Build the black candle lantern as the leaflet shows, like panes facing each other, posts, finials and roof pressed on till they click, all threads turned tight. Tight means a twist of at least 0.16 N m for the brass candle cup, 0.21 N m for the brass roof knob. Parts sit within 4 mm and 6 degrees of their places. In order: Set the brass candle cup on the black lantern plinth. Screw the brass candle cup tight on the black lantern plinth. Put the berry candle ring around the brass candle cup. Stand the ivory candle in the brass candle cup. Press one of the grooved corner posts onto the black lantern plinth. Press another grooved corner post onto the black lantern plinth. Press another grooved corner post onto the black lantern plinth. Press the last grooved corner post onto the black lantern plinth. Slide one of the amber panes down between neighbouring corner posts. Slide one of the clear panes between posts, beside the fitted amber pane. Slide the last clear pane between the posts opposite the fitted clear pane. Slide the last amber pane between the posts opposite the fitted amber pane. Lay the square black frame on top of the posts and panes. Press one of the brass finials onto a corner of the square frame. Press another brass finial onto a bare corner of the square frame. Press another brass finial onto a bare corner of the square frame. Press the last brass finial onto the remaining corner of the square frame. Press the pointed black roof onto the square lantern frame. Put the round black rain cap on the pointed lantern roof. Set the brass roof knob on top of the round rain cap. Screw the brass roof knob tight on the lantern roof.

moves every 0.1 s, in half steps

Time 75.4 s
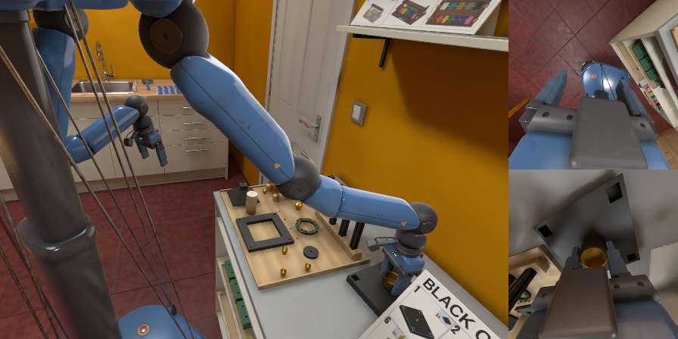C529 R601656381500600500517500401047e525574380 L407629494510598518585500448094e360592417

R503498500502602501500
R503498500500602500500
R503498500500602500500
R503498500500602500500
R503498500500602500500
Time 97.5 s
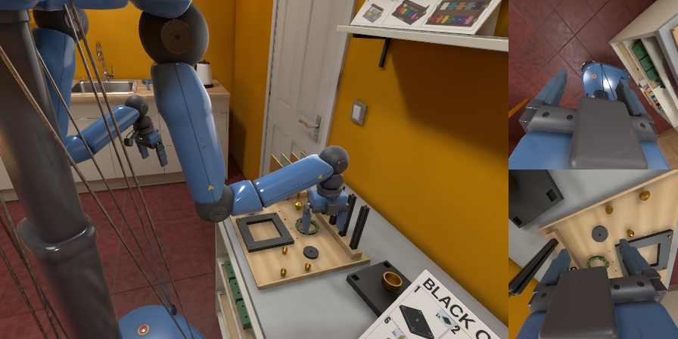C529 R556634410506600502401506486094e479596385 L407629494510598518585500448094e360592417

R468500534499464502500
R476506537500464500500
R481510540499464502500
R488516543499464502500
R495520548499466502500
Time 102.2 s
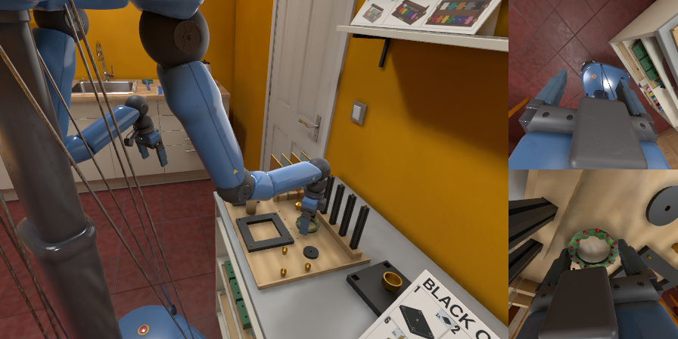C529 R555660445500600500456500410089e490592399 L407629494510598518585500448094e360592417

R509444477500498500500
R515444452500494500500
R520454428500490500500
R522468412499488502500
R519482405499486502500
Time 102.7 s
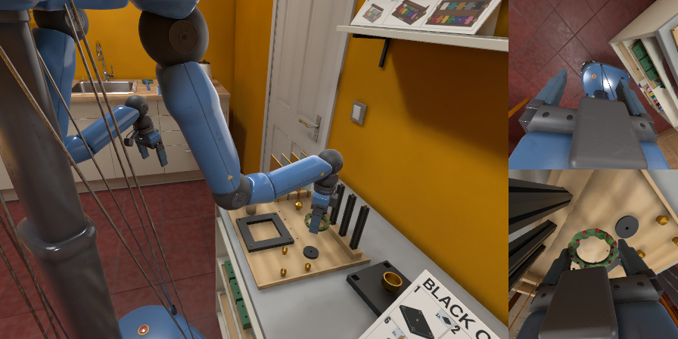C529 R559647430500600501462501407089e488593393 L407629494510598518585500448094e360592417

R520490404498488499500
R522492405498488499500
R526494405497488500500
R534496409499490502500
R546500415500494500500
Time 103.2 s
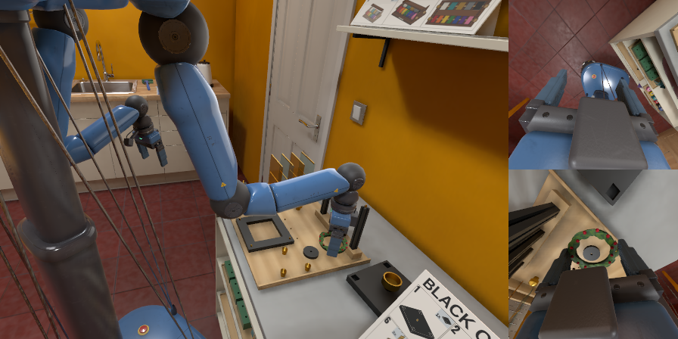C529 R566645404499600501473500404089e489594386 L407629494511598518585500448094e360592417

R561502423
R574502435
R582504448498504499500
R588502457498508499500
R589496463498508499500
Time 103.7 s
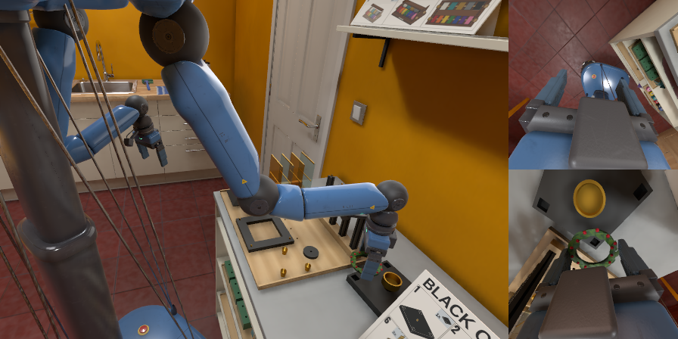C529 R584646388499600500472500404089e507587383 L407629494511598518585500448094e360592417

R578494467498508499500
R563496474500508500500
R543502484
R525506493500502497500
R510506500
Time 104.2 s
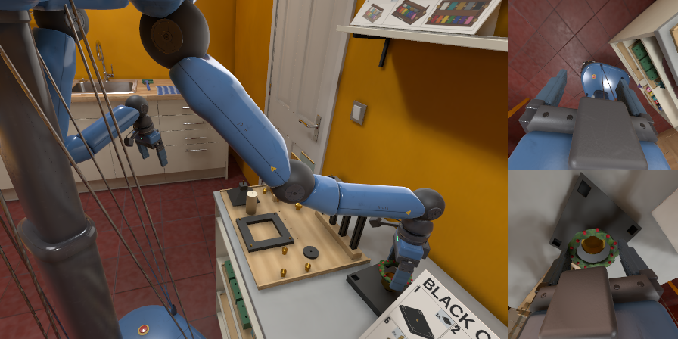C529 R601646381499600500466500406089e523576381 L407629494510598518585500448094e360592417

hold
hold
hold
hold
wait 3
R498500499
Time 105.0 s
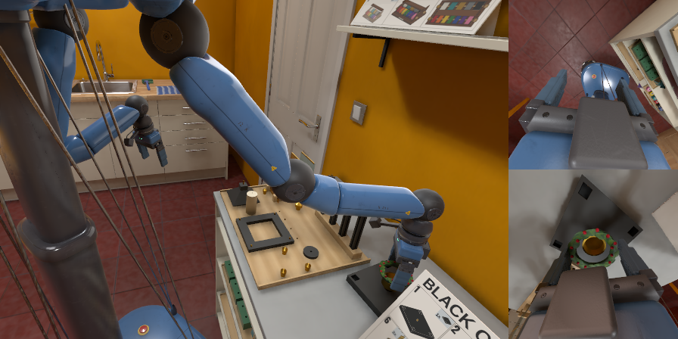C529 R602646381500600500466500406089e523576381 L407629494510598518585500448094e360592417

hold
hold
hold
R500508500
R498518499
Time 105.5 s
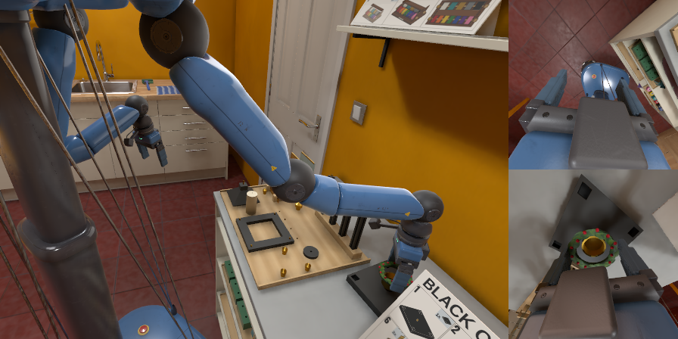C529 R602648381500600500466500406089e523576381 L407629494510598518585500448094e360592417

R497528500
R500532500
R500534500
R500534500
R500528500
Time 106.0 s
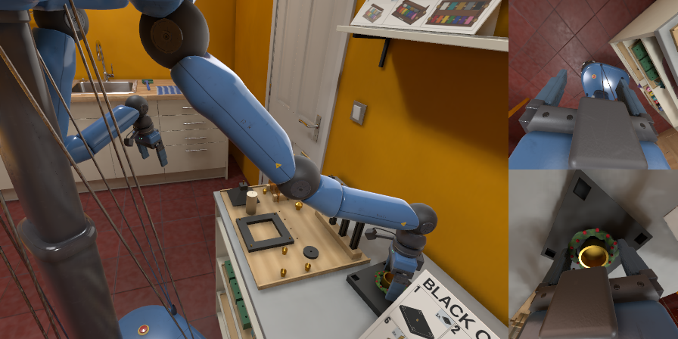C529 R601657381500600500466500406089e525574381 L407629494510598518585500448094e360592417

R500520500
hold
R498504499
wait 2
R500502500500500500510
hold
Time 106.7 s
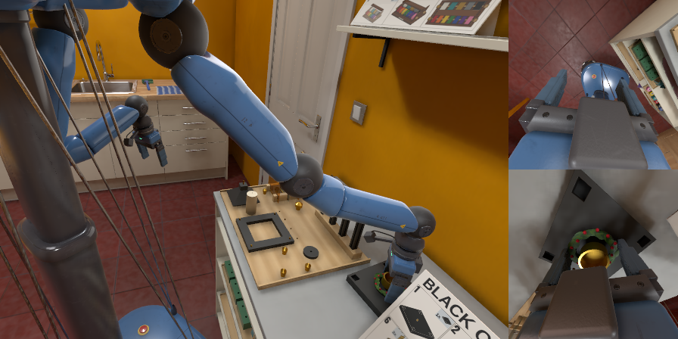C529 R601659381500600500466500406089e527572381 L407629494510598518585500448094e360592417

hold
hold
hold
hold
hold
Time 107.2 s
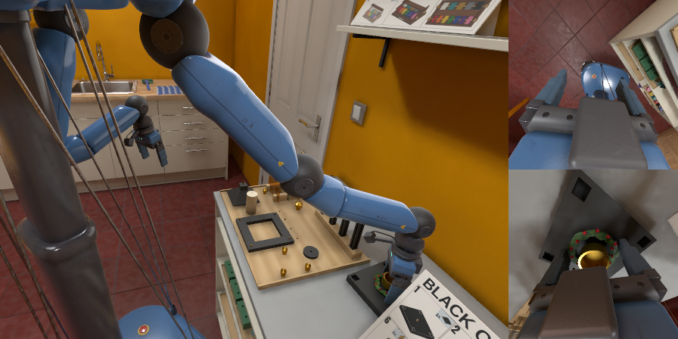C529 R602659381500600500466500406094e527572381 L407629494510598518585500448094e360592417

R497486500
R499470502
R503450507501500498500
R507430515501498496460
R505418531500496490500
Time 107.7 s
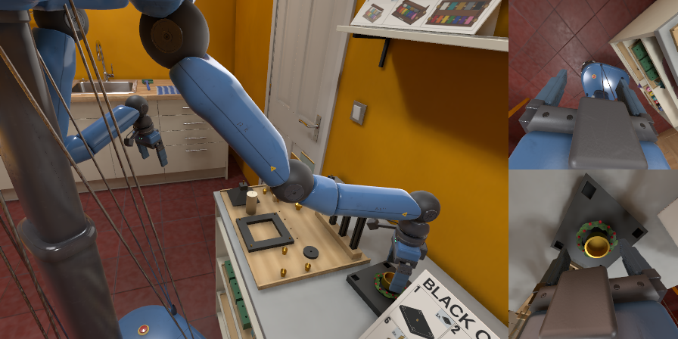C529 R602646383503600500467501406094e522576381 L407629494510598518585500448094e360592417

R503410547502494484500
R496410556501492481500
R488410561502490480500
R478412558502490480500
R469414554504492481500
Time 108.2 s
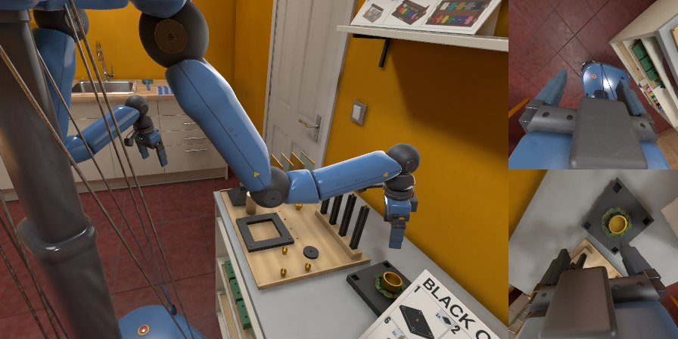C529 R600624397520598502475507403094e511584386 L407629494510598518585500448094e360592417

R460418552506492482500
R453422552504492484500
R442430557505492486500
R434442561505492489500
R428456566507494493500
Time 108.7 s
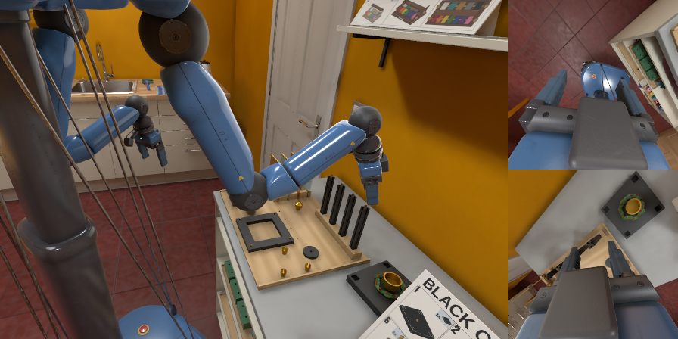C529 R584602414535593510485516402054e499590390 L407629494510598518585500448094e360592417

R424470571510494497500
R423488575508496503500
R422502577505496506500
R422516577506496509500
R423526575505498514500
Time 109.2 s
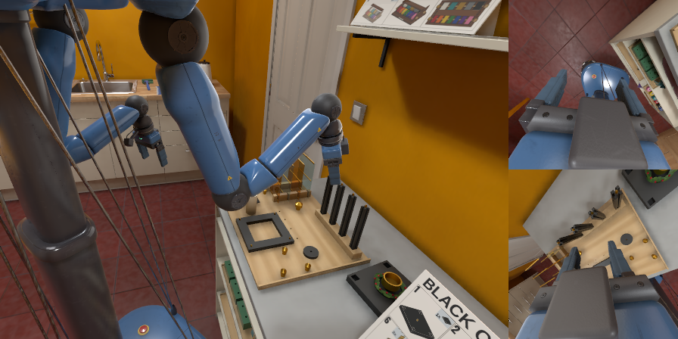C529 R562602435531594516487521403054e488593393 L407629494510598518585500448094e360592417

R423536573503498517500
R424542571500500517500
R422546564497500518500
R419546558497500518500
R417546554496500516500
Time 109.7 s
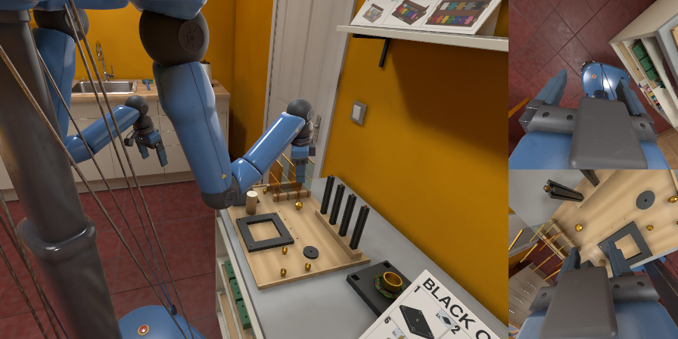C529 R541614452516598514484517403054e481595396 L407629494510598518585500448094e360592417

R413546548494500515500
R409546541492502514500
R408546535491502513500
R406546528491500513500
R408548522490500510500
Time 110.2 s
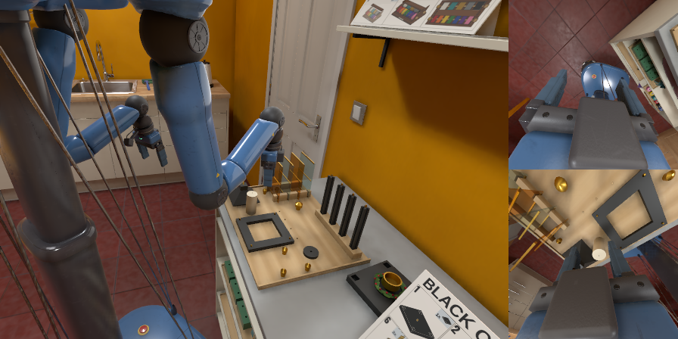C529 R515627463504600505482506402054e474596396 L407629494510598518585500448094e360592417

R421550514491502509500
R438550507493502507500
R463542503495500504500
R484530501498500503500
R496516499
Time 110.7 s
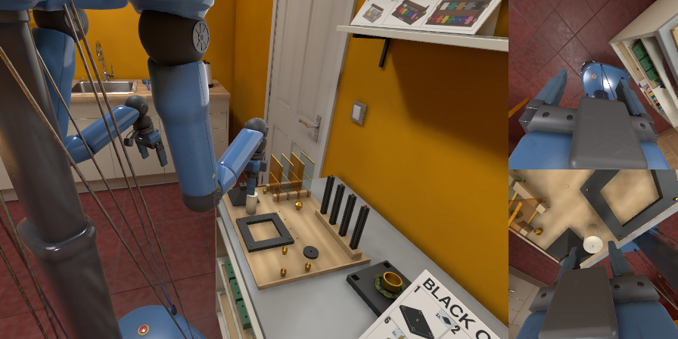C529 R503638464500600500480500402054e470596394 L407629494510598518585500448094e360592417

hold
R500500500
hold
R500502500
R500508500
R500518500
R500530500
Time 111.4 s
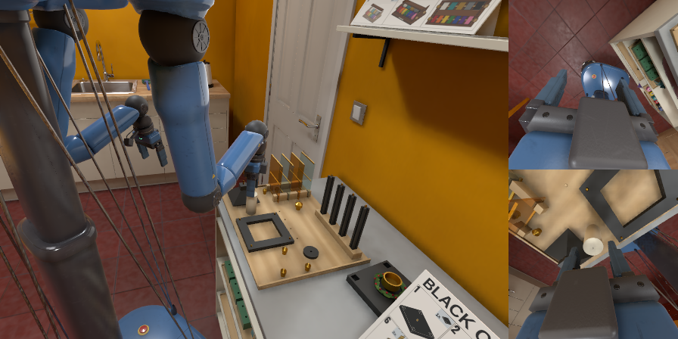C529 R503640464500600500480500402054e470597393 L407629494510598518585500448094e360592417

R500538500
R500534500
R500524500
R500512500
hold
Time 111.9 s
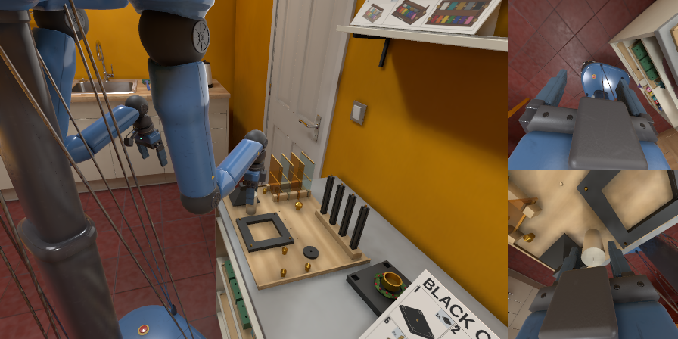C529 R503648464500600500480500402054e469597393 L407629494510598518585500448094e360592417

hold
R500498500500500500460
R500498500500500500460
R500500500501500498460
R500500500500500500460
R500500500500500500490
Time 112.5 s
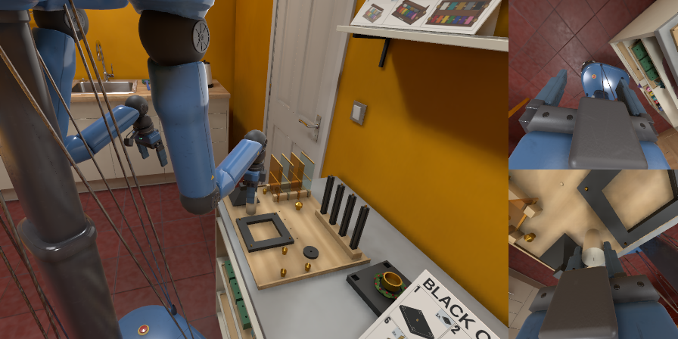C529 R503648464500600500480500402039e469597392 L407629494510598518585500448094e360592417

R500500500500500500490
R500500500500500500490
hold
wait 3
R500488500
R503472500
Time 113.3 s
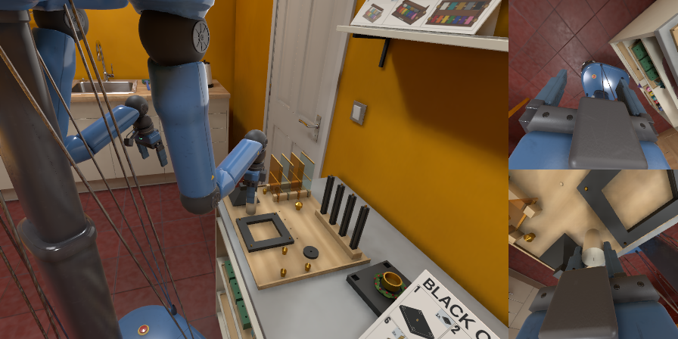C529 R503647464500600500480500402039e469597392 L407629494510598518585500448094e360592417

R514452495501498498500
R527438487501496498500
R550444472501492498500
R573458457502490497500
R583474444502488497500
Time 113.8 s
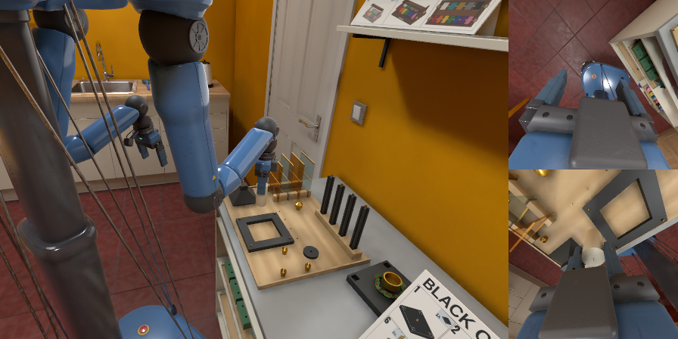C529 R514633458502600502486502401039e472597393 L407629494511598518585500448094e360592417

R583486436502488497500
R582492431502488494500
R577492427500486493500
R571492423500486493500
R567492420500488493500
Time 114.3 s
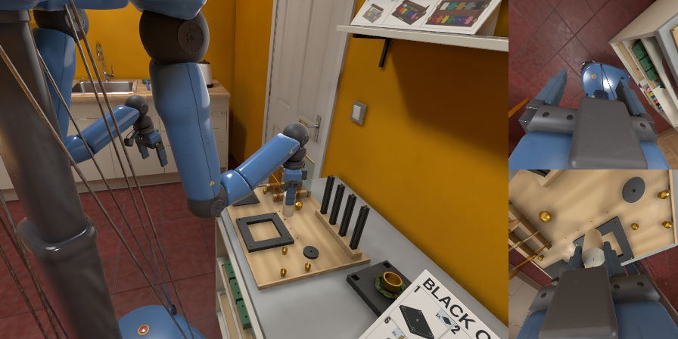C529 R536630439505600505499505400039e474597389 L407629494510598518585500448094e360592417

R565494416497488493500
R566496415497490493500
R568500419496492495500
R570502420496494495500
R573504422497496498500
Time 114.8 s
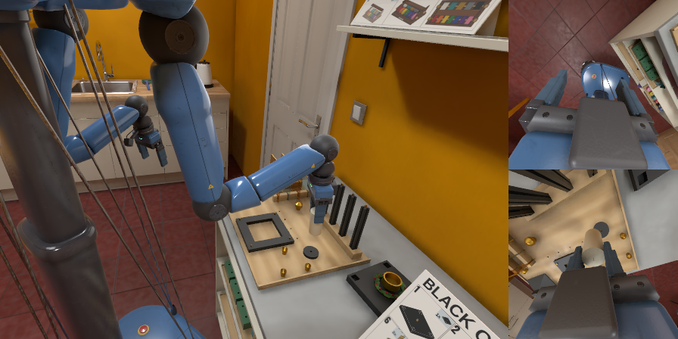C529 R553630419509599504507504400039e478596386 L407629494511598518585500448094e360592417

R574506425496498499500
R580506430496502499500
R584506435496506502500
R588504440496508505500
R589502446498512506500
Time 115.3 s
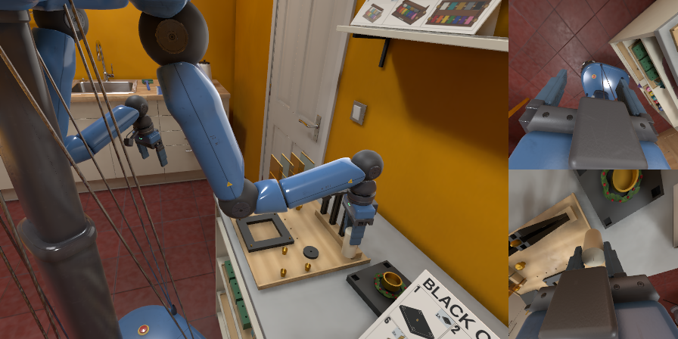C529 R574631399508600501506501400039e496592385 L407629494511598518585500448094e360592417

R589498446498514506500
R585494443498514506500
R574492445499512504500
R561494453499510504500
R542500469500508503500
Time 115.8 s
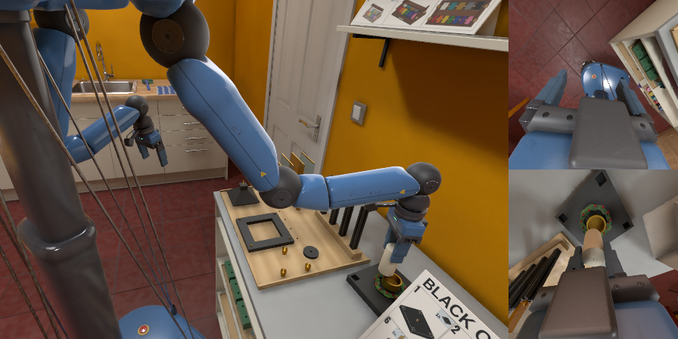C529 R598631383501600500493500400039e518580381 L407629494510598518585500448094e360592417

R524504483500506503500
R511504495
hold
R499498502
hold
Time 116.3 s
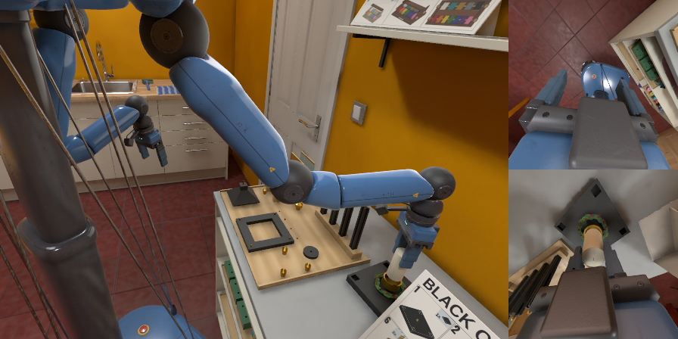C529 R601631381500600500490500400039e522577380 L407629494510598518585500448094e360592417

R498500499
R500512500
R500522503
R500524503
R500524500
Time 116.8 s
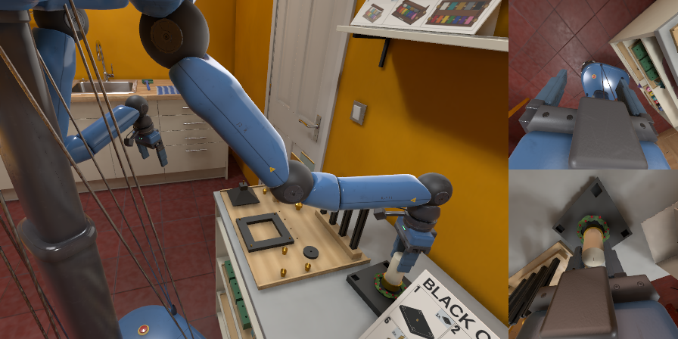C529 R602636381500600500490500400039e522577381 L407629494510598518585500448094e360592417

R500524500
R500520500
R498510499
hold
hold
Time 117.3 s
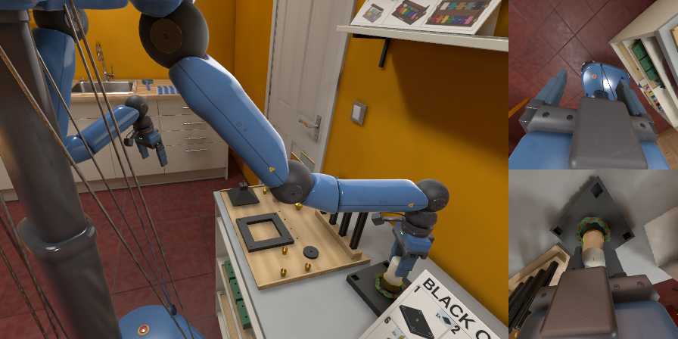C529 R601640381500600500491500400039e522577380 L407629494510598518585500448094e360592417

hold
R500502500500500500511
hold
hold
hold
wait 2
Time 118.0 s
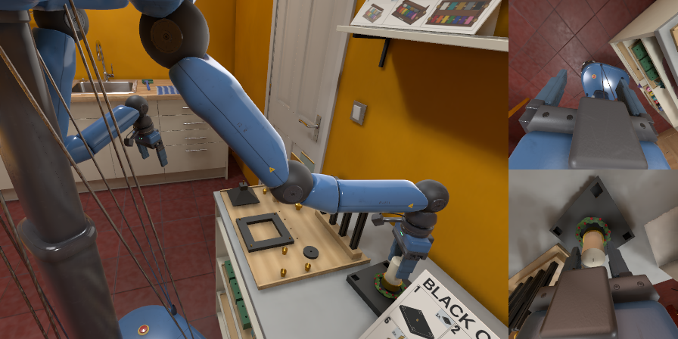C529 R602640381500600500490500400050e522577380 L407629494510598518585500448094e360592417

hold
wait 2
R500486500
R500470500
R499454504500498500500
R499444512498496499483
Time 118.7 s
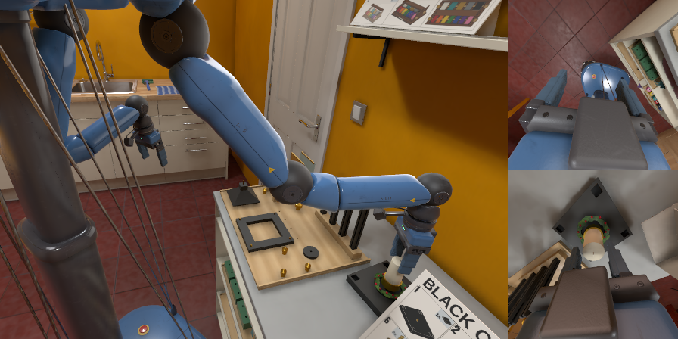C529 R601634381500600500491500400050e521577381 L407629494510598518585500448094e360592417

R496438536499488494500
R489440563501480491500
R482442580501476488500
R474444587502474487500
R468446588502472487500
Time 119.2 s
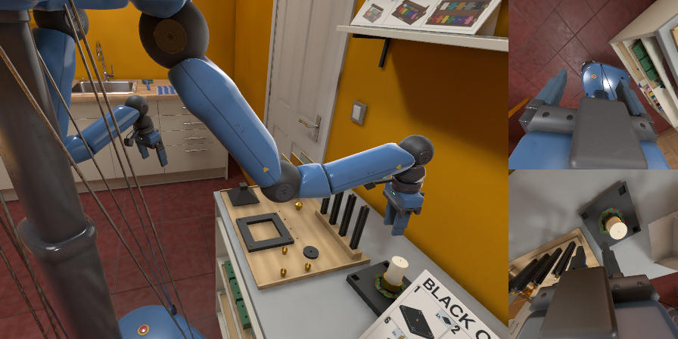C529 R598617398510600501509501400033e516581387 L407629494510598518585500448094e360592417

R463452582502472487500
R459462574504474488500
R460476562503478490500
R472498539502486494500
R486514519501492498500
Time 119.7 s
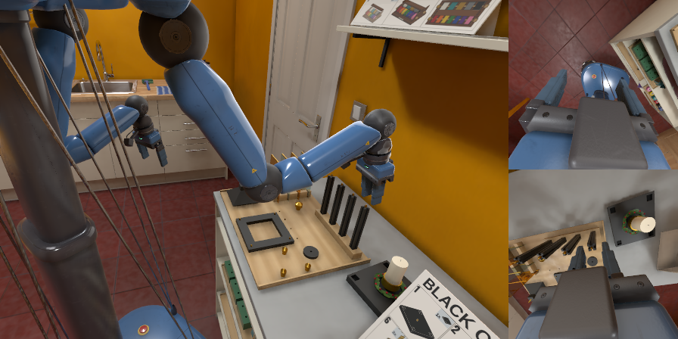C529 R588609416520598506531500405033e507586393 L407629494510598518585500448094e360592417

R497514508
hold
R501500498500500500500
hold
R498498499
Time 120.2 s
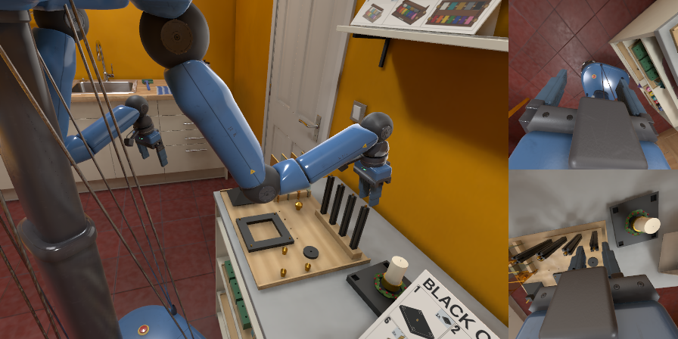C529 R588611417520598507532500405033e506586393 L407629494510598518585500448094e360592417

hold
R498506499
R500518500
R501532498
R501544498
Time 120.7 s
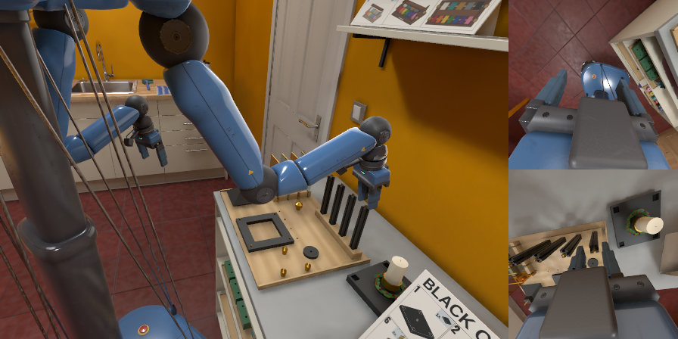C529 R587615417519598507532500405033e505587392 L407629494510598518585500448094e360592417

R500544500
R498536499
R498522499
R500508500
hold
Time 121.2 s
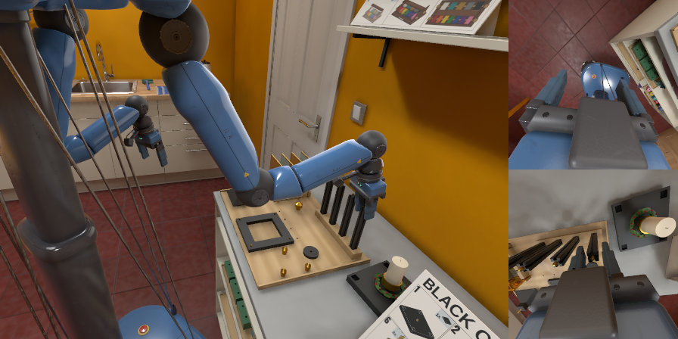C529 R587623417520598507532500405033e502588392 L407629494510598518585500448094e360592417

hold
R500498500500500500467
hold
R500500500
hold
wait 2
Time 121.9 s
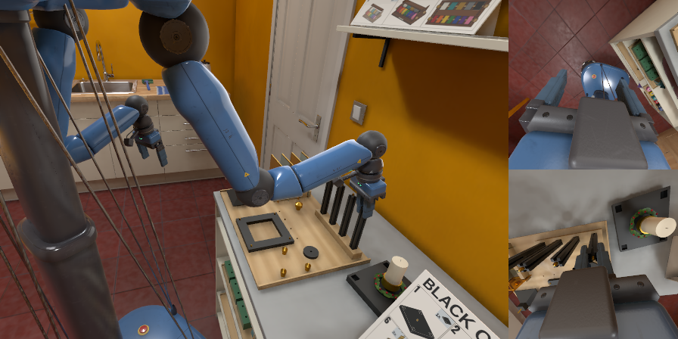C529 R587623417519598507532500405018e502588392 L407629494510598518585500448094e360592417

hold
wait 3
R500486500
R500470500
R504454498
R511446491
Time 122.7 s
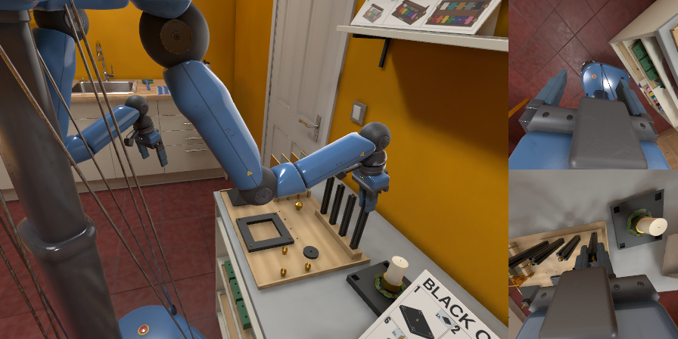C529 R588616417519598507532500405018e504587392 L407629494510598518585500448094e360592417

R538458471500498500500
R565478451500494500500
R576492436500494500500
R577496427498494499500
R573496419498494499500
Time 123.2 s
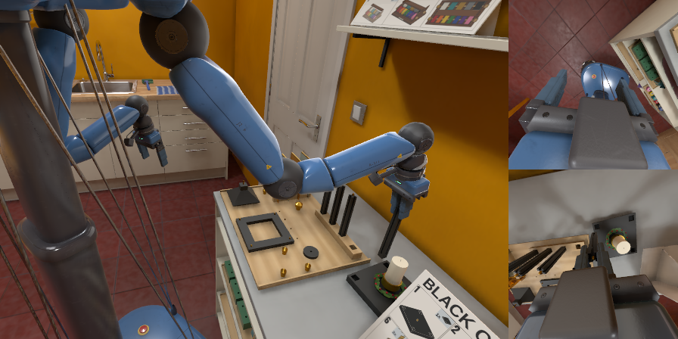C529 R606612401519598507537500407018e518579388 L407629494510598518585500448094e360592417

R568496416500494500500
R560496413501494498500
R554496411500496497500
R544504416500496497500
R533514430
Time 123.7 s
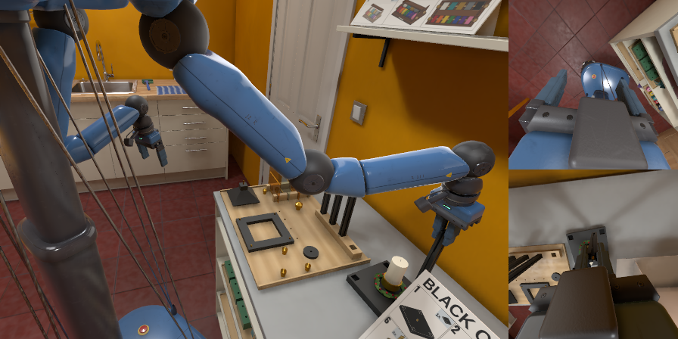C529 R621612378519598509541500409018e531568378 L407629494511598518585500448094e360592417

R520522455
R507522480
R499514494
hold
hold
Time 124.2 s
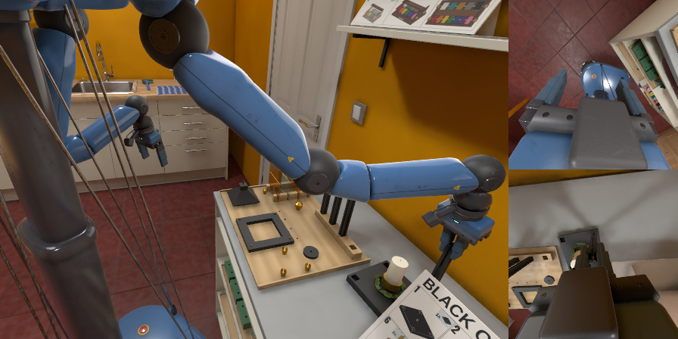C529 R623616373519598509541500409018e532566375 L407629494510598518585500448094e360592417

hold
R500508500500498500500
R501518498
R500522500
R500522500
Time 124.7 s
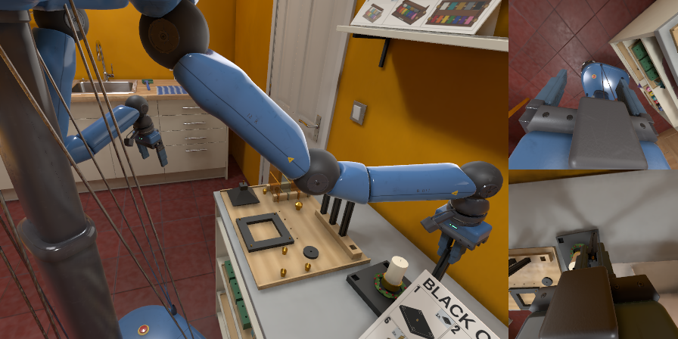C529 R623620373519598509542500409018e532566375 L407629494510598518585500448094e360592417

R499520502
R497516500
R498508499
R500502500
hold
hold
